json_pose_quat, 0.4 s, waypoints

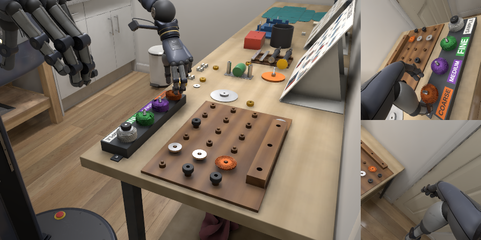R 439 -277 332, 0 0 -100, 100 0 0, 96, tips 15 -12 123, 21 106 124, 4 106 125, -13 107 122, -28 104 102. L 444 244 78, 0 0 -100, -65 76 0, 64, tips 15 -7 125, 24 -86 126, 7 -85 125, -10 -41 60, -22 -40 54. Base. Camera 703 -587 472, -24 83 -51, 96 27 -1
{"right": {"position": [0.439, -0.277, 0.332], "rotation": [0.000, -0.707, -0.707, 0.000], "gripper": 0.096, "thumb": [0.015, -0.012, 0.123], "index": [0.021, 0.106, 0.124], "middle": [0.004, 0.106, 0.125], "ring": [-0.013, 0.107, 0.122], "little": [-0.028, 0.104, 0.102]}, "left": {"position": [0.444, 0.244, 0.078], "rotation": [0.002, 0.344, -0.939, 0.000], "gripper": 0.064, "thumb": [0.015, -0.007, 0.125], "index": [0.024, -0.086, 0.126], "middle": [0.007, -0.085, 0.125], "ring": [-0.010, -0.041, 0.060], "little": [-0.022, -0.040, 0.054]}, "base": [0.000, 0.000, 0.000]}

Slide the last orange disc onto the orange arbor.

{"right": {"position": [0.440, -0.278, 0.331]}, "left": {"position": [0.536, 0.126, 0.096], "rotation": [0.002, 0.343, -0.939, -0.001], "gripper": 0.065, "thumb": [0.015, -0.006, 0.125], "index": [0.023, -0.086, 0.126], "middle": [0.007, -0.086, 0.125], "ring": [-0.010, -0.041, 0.065], "little": [-0.021, -0.040, 0.059]}}
